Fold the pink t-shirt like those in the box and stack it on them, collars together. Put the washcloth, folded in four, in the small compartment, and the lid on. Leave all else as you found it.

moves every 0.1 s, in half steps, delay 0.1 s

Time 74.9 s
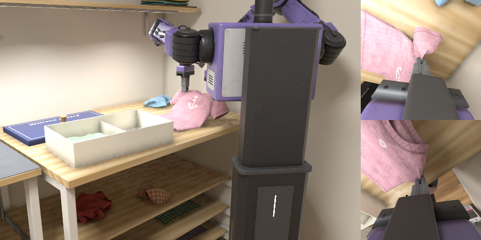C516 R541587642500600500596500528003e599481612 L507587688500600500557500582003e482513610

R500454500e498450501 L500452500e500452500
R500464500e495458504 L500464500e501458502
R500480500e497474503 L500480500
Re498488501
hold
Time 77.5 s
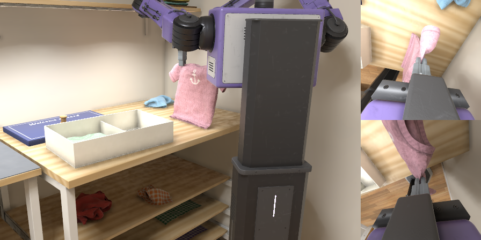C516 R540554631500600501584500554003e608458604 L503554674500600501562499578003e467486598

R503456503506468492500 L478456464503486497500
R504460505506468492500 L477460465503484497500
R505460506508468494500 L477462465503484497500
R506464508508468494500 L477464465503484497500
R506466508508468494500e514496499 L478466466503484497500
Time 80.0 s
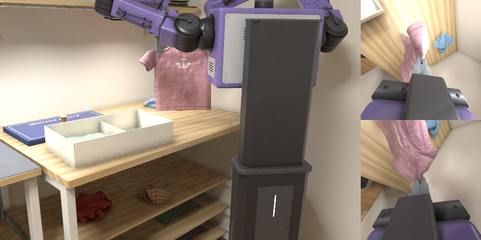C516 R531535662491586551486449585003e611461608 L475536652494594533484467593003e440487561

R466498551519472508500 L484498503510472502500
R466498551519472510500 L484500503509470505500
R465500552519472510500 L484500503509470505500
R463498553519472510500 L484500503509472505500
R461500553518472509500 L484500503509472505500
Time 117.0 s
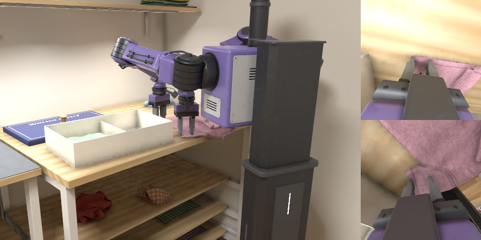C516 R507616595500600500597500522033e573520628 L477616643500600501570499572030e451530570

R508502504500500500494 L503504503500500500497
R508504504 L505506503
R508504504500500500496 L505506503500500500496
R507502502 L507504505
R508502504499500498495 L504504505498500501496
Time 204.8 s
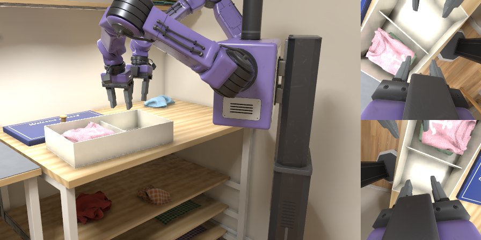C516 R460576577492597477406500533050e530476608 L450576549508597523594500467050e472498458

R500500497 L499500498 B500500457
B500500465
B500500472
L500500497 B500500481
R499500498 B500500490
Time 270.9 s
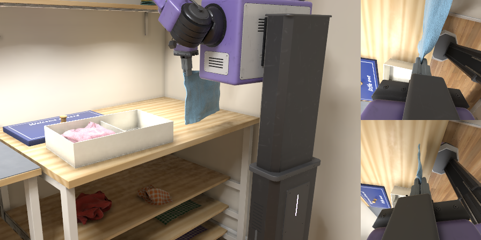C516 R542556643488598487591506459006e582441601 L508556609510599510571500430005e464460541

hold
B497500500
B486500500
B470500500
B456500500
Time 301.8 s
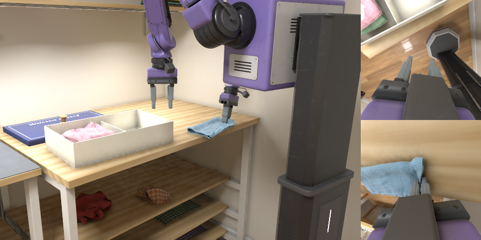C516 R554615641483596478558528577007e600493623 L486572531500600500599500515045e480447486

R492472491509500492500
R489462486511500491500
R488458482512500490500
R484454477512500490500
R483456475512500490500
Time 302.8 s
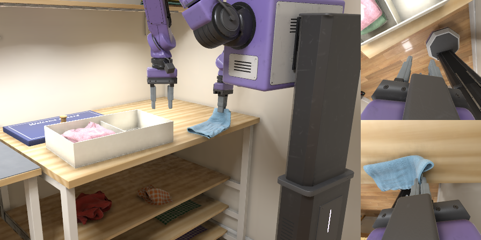C516 R547600633495600494560508579006e585474609 L486572532500600500599500515045e480447486

R471480462511500491490
R472486463509500492500
R475490469508500494500
R481494477506500495500
R486496483505500496500
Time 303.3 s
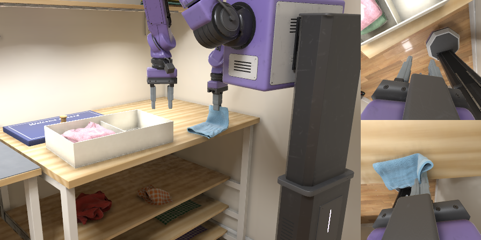C516 R542596625501600501560498580005e575470597 L486572531500600500599500515045e480447486

R493498488
hold
hold
R500500500
hold
hold
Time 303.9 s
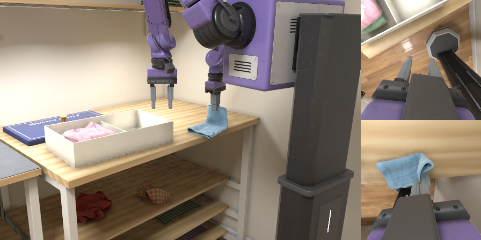C516 R540596622503600504560495580005e573469593 L486572532500600500599500515045e480447486

Re508502509
Re522502526
Re535504543
Re543508553
Re547512557
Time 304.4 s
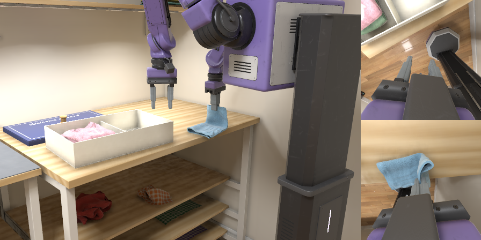C516 R540596622503600504560495580005e575469597 L486572531500600500599500515045e480447486

Re551518559
Re554524559
R500500500502500499500e559532560
Re562540560
Re566548559
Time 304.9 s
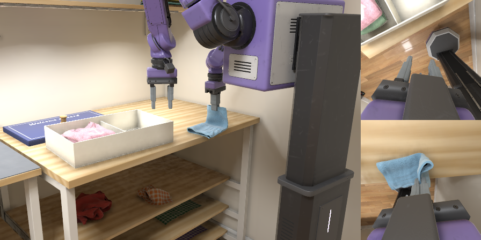C516 R540596622503600504560495580005e587473610 L486572532500600500599500515045e480447486

Re568558558
Re566562552
R496500498
R492500494502500499500e513524513
R487502485505500496500
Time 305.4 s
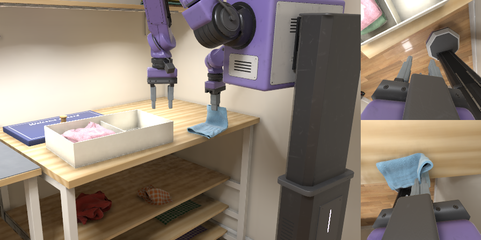C516 R540596622504600504560495580005e600484621 L486572532500600500599500515045e480447486

R484504477506500495500
R479506471509500495500
R475508469509500492500
R473512467509500492500
R473514467509500492500
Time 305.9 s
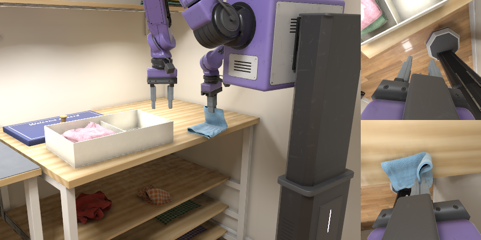C516 R535597617507599509560488579005e593485619 L486572531500600500599500515045e480447486

R475516466509500492500e450510474
R476518468511500494500
R476522468511500491500
R478524469512500493500
R479526471511500491500
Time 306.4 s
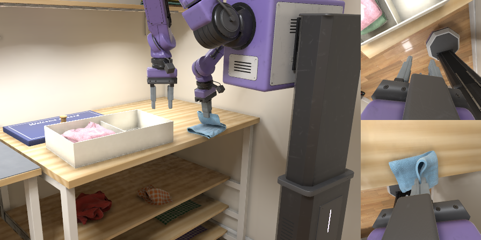C516 R530601610513598517559479578005e582487612 L486572532500600500599500515045e480447486

R481528474509500492500
R484528477508500494500e468530480
R485524481509500495500e475532485
R489520486
R492516491505500496500
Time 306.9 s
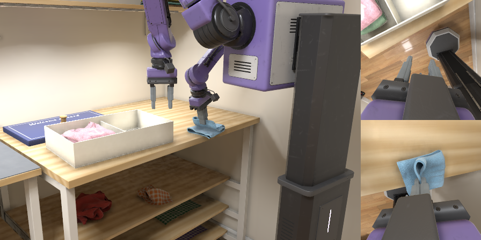C516 R526607605518596523558471576005e573492606 L486572531500600500599500515045e480447486

R495508494
hold
hold
hold
hold
R500504500
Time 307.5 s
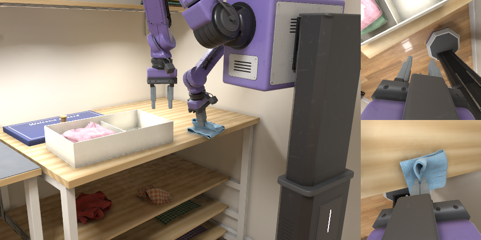C516 R525608604519595524558469576005e571495605 L486572531500600500599500515045e480447486

R497508497
R496512495
R495510494500500500513
R494506492
R493502488500500500525
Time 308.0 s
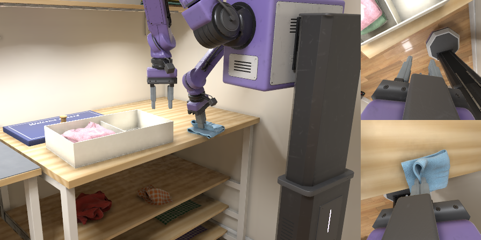C516 R525610603519595524558469576016e570496604 L486572532500600500599500515045e480447486

R491498486
R490496485500500500510
R489494486
R489494486
R489494486
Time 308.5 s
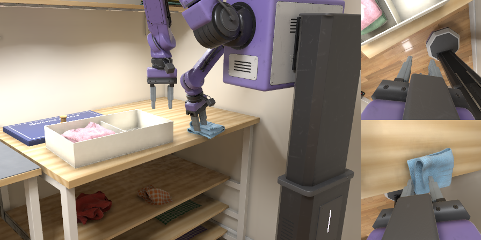C516 R523609600519595524558469576040e568497602 L486572531500600500599500515045e480447486

R489496486
R489496486
R489498486
hold
hold
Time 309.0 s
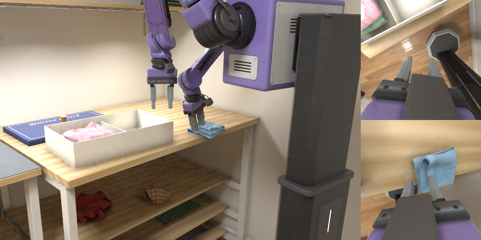C516 R520609597519595524557469576040e567497600 L486572531500600500599500515045e480447486

hold
R502500499
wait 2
R500498503498500501500
R501498507497500503504
R502498512492500506500
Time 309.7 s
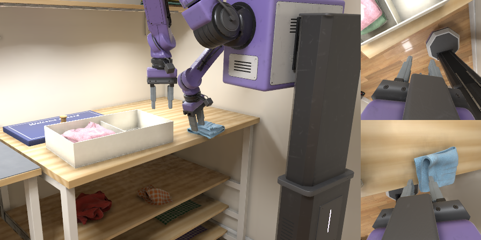C516 R520609597519595524558469576040e566497600 L486572531500600500599500515045e480447486

R503500516489500509504e528500531
R501500520486500511500e533504537
R501500523485500513500e539506541
R496502524483500514500
R492506522483500514500
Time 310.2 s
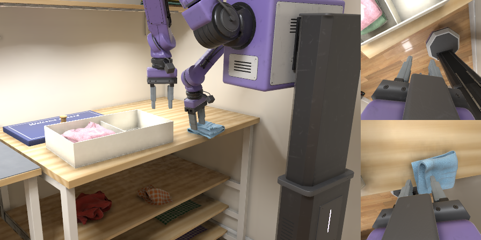C516 R520608601512598515559481578048e572497606 L486572532500600500599500515045e480447486

R490512519485500513500
R488516517488500510503
R487516506491500508500
R485514494494500505500
R483508485
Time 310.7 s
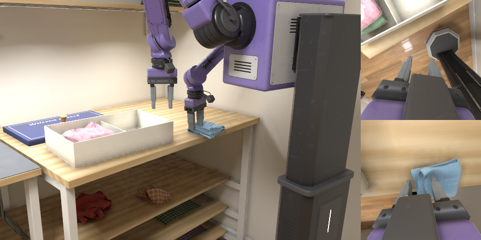C516 R518611604504600505560493580051e578501612 L486572532500600500599500515045e480447486

R481506480498500501500
R479502478
R481500477
R481500477
R483500475e488506489
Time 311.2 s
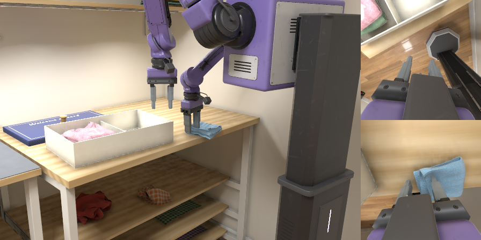C516 R514612599503600504560495580051e575503610 L486572531500600500599500515045e480447486

R483496475e490508490
R487490477498500501500
R489484480
R494478487
R497476490498500501500
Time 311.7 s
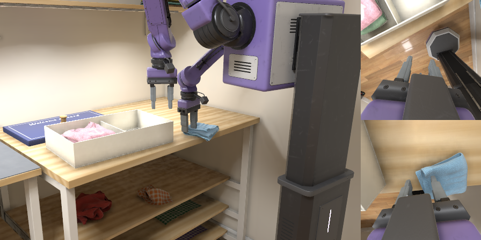C516 R511610595503600503560495580051e573503608 L486572532500600500599500515045e480447486

R499476493
R501482494
R502486496
hold
hold
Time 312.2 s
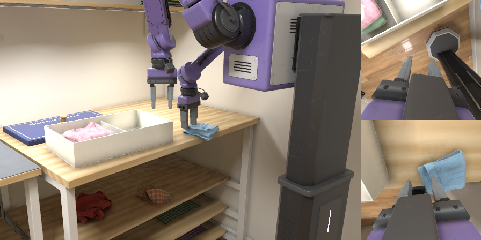C516 R510606593502600503560496580051e573500608 L486572531500600500599500515045e480447486

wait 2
Re496494495
Re486478483
Re475464469
Re471458462
hold
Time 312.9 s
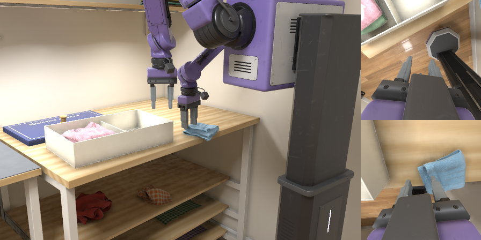C516 R511606593503600503560496580051e571496605 L486572532500600500599500515045e480447486

hold
hold
hold
R506496501498494501500
R510490500498488501500
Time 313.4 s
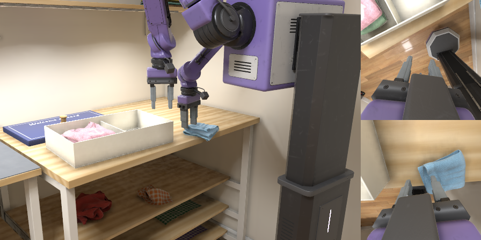C516 R511606593502600503560496580051e569493602 L486572532500600500599500515045e480447486

R519482498498480501500
R526474500498474501500
R533470499497466503500
R537468498497460503500
R540474498496458501500
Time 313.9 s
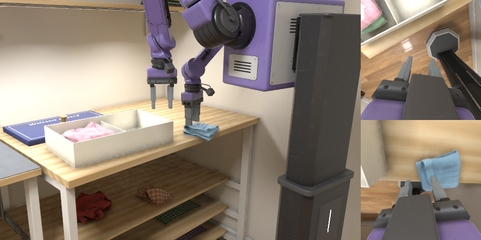C516 R514603593501600502550498586051e573488605 L486572531500600500599500515045e480447486

R540480498498456501500
R538488500503456500500
R538492500506456501500
R537494501510458500500
R537496501511458501500e515480503
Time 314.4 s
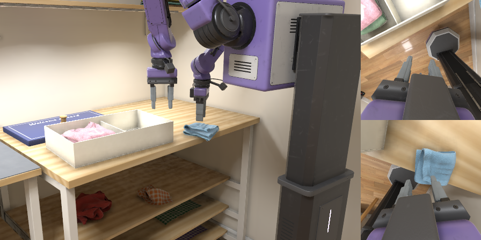C516 R523598593499600502517498599051e579483609 L486572532500600500599500515045e480447486

R535496502511458501500
R535498502511458501500
R533498502511458501500
R530498502511458501500
R530498502511458501500e510484500
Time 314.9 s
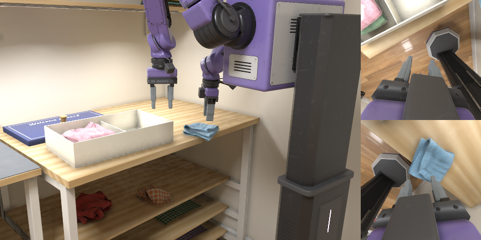C516 R530597593496599510486490598051e582478609 L486572532500600500599500515045e480447486

R530498502513458503500e510484500
R528500500513458503500e510486500
R527500501513458503500e509486498
R524500501514458504500e510488500
R523502502515460509500
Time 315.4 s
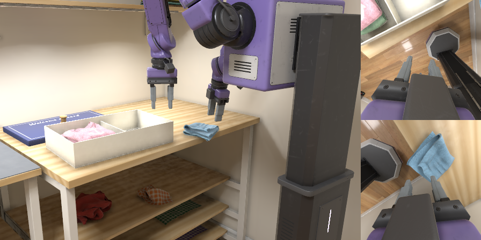C516 R537597594490598516456481588051e584475609 L486572532500600500599500515045e480447486

R520504502516460513500
R518508500514462514500
R517512499514462517500
R516516500514462517500
R514518499514460517500
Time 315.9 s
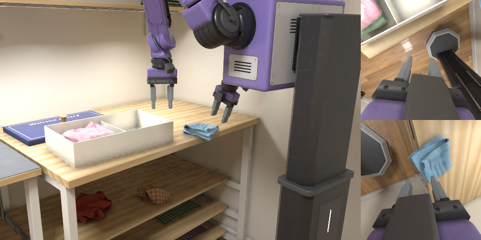C516 R541598594476595522435468569051e588475611 L486572531500600500599500515045e480447486

R513518497514460514500
R513516497513464513500
R509514498511470514500
R507512499509476511500
R506510498506482508500
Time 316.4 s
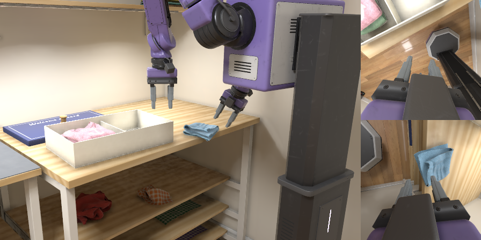C516 R544602594461589522424455547051e594483618 L486572532500600500599500515045e480447486

hold
hold
hold
hold
R497502503
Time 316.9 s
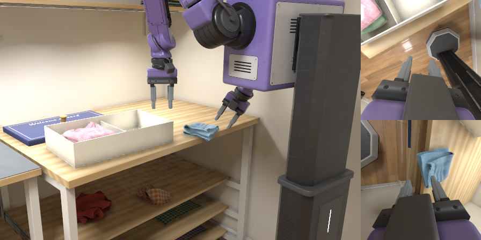C516 R544603594455587521422450537051e596485620 L486572531500600500599500515045e480447486

R494502505
R488504507
R484504508
R480508511500500497500
R479510512499500496503
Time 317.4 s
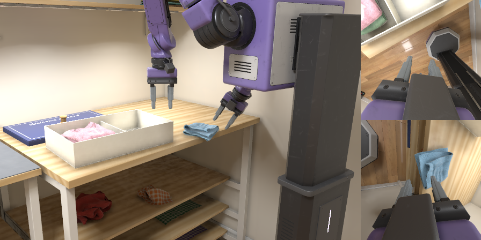C516 R542604595455587521422450538051e595486620 L486572532500600500599500515045e480447486

R477512513499500496500
R476514512497500497500
R478518511497500497500
R480522511499500496500
R485526507
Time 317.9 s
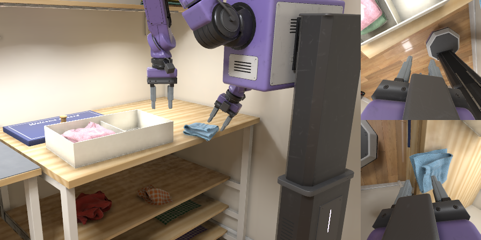C516 R537607597458588520420453538054e591486618 L486572531500600500599500515045e480447486

R489528506
R491528505
R494528505
R497528503
R498524501
